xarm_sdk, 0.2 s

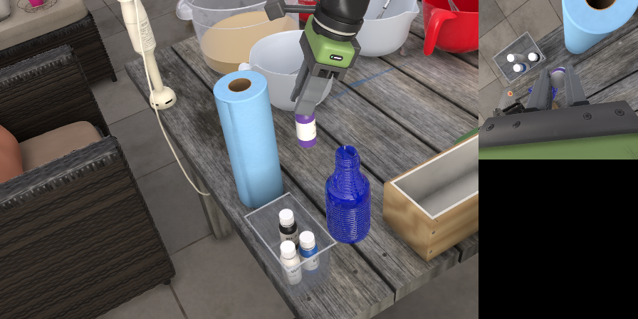R 489 234 253, 9 41 -91, 98 -21 0, 23. Camera -103 444 723, 73 -11 -67, -30 -94 -17
arm.set_servo_cartesian([488.7, 234.4, 253.0, -179.8, -24.6, 77.6])
arm.set_gripper_position(205)

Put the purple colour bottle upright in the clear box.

arm.set_servo_cartesian([460.7, 263.0, 250.4, -179.9, -24.9, 87.0])
arm.set_gripper_position(170)
